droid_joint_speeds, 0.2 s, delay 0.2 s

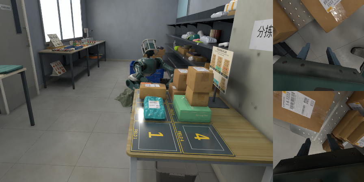R joints 82 44 -123 87 77 -53 -36, 470 -296 356, 6 -9 -99, 100 -5 7, 56. L joints 73 12 -113 87 68 -62 -8, 411 13 350, 7 -2 -100, -100 4 -7, 56. Torso joints 21. Base. Camera 1718 -1949 1307, -66 67 -34, 71 71 3

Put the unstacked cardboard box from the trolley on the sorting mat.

[-0.25, -0.08, 0.11, -0.50, 0.32, 0.07, -0.78, 0.50, -0.20, -0.11, -0.01, -0.21, -0.02, 0.00, 0.20, 0.49, 0.000, 0.000, 0.000, 0.00]
